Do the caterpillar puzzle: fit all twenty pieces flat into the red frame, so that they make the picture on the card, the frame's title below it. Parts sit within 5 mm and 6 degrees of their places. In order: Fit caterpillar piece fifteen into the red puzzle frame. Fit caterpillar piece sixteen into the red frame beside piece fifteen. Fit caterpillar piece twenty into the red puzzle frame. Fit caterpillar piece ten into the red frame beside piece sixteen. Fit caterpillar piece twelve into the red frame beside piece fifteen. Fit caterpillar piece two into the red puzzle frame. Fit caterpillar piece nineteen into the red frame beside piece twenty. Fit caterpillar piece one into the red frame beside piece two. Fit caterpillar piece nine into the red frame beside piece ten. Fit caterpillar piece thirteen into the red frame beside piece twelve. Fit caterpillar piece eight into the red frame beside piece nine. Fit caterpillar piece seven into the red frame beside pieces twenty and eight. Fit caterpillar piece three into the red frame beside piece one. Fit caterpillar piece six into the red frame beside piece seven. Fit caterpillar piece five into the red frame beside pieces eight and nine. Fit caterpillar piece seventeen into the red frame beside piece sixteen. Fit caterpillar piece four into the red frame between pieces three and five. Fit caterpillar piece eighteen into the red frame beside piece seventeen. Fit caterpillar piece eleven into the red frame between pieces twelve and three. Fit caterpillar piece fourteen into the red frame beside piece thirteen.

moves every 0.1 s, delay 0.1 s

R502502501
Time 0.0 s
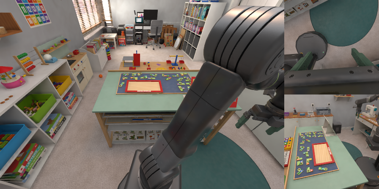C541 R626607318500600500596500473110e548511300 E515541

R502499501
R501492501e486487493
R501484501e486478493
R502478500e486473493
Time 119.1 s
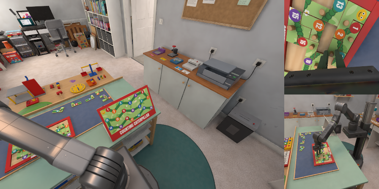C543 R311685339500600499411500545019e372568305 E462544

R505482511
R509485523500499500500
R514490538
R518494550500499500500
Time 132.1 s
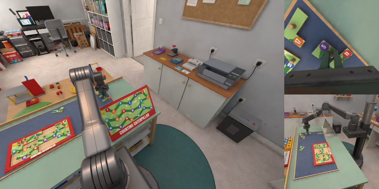C543 R408685444500600500600500496011e424579369 E462544

R490479489
R481484479
R473491469499501500500
R466495461
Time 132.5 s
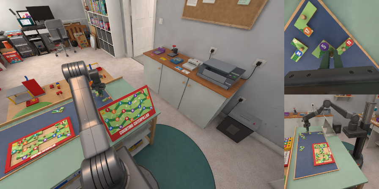C543 R400676435500600500600500495011e420567363 E462544

R463497456500501500500
R462499454500501500500
R461500455
R461501455499501500500
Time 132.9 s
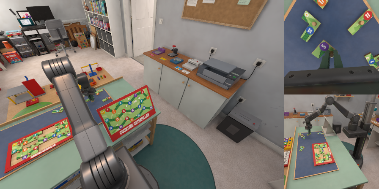C543 R386675418500600500600500494011e414560354 E462544

R461502455499502500500
R461501455
R462502454500501501500
R462502454500501501500
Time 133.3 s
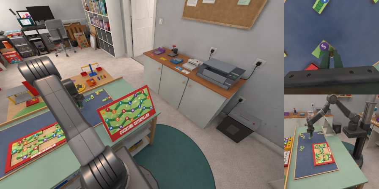C543 R367675396500600501600500492011e402554340 E462544

R462502455
R461503455499501500500
R461503455499502500500
R462503454
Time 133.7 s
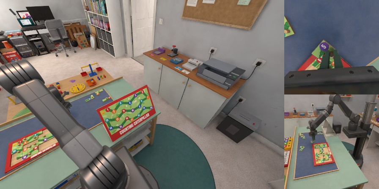C543 R352675378500600500600500490011e395552331 E462544

R463504455500501500500
R467505461
R473506469
R482509480
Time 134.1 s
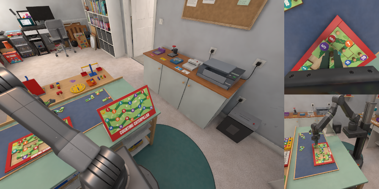C543 R336676359501600501599499489011e386554317 E462544

R489512489499501501500
R495513495
R499514499500500500500
R500511501
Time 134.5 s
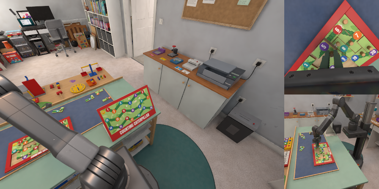C543 R333680355500600500599500488011e383556316 E462544

R500507502
hold
hold
hold
hold
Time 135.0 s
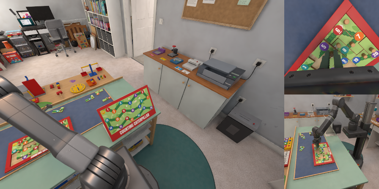C543 R333683355500600500599500488011e382558316 E462544

R500503501
R500505501
R501508501
R501508502
R500507502
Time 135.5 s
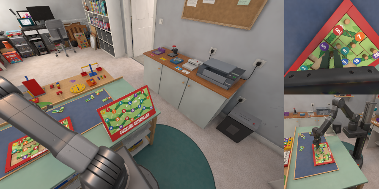C543 R333684355500600500599500488011e382559316 E462544

R500506501
R500504501
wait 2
R500502501500500500510
R500502501500500500508
hold
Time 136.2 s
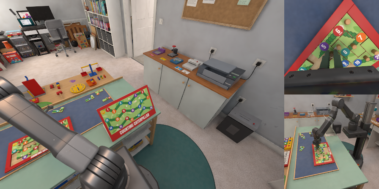C543 R333686356500600500599500488011e381560317 E462544

hold
hold
hold
R500497501
R500488501
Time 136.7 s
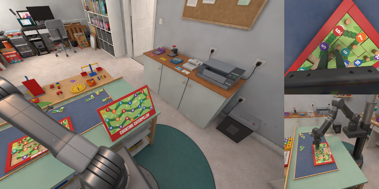C543 R333686355500600500599500488019e381560316 E462544

R502482505500500500506
R505482511500499500500
R510486522501499500500
R517491535502498500500
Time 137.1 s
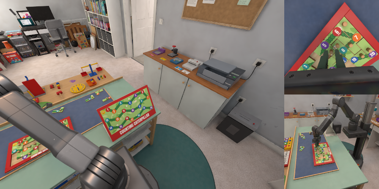C543 R334679357500600501599500489019e384556317 E462544

R523495547502497500500
R526497555502496500500
R527499558503496499500
R527500559504496499500
